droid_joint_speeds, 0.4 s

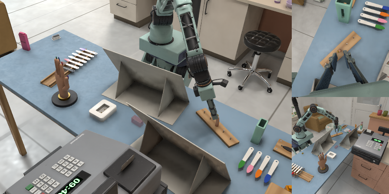R joints -45 42 8 88 22 47 89, 322 515 98, -23 31 -92, 80 60 1, 27. Torso joints 330. Base. Camera 1279 861 998, -61 -46 -65, -62 78 2

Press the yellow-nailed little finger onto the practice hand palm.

[-0.06, 0.14, 0.00, 0.07, 0.07, -0.26, 0.07, 0.81, 0.000, 0.000, 0.000, 0.000]
